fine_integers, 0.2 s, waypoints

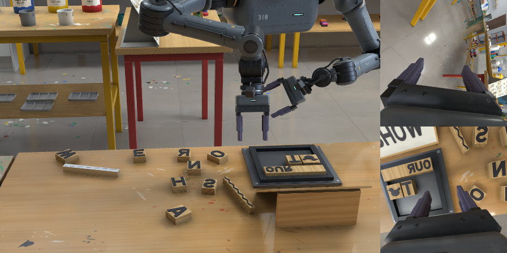R 470 -254 92, 34 -9 -94, -26 -96 -1, 63. L 115 -41 41, -32 -81 -49, -70 -15 70, 94. Base. Camera 1776 -816 760, -88 25 -41, 28 96 -1
46967,-25426,9224,30245,-4062,5465,6338,11472,-4132,4145,18231,-10172,1630,9400,0,0,0

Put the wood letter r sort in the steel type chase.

45645,-28031,9160,29373,-7660,4325,6337,11452,-4156,4127,18231,-10175,1626,9400,1,9,-1
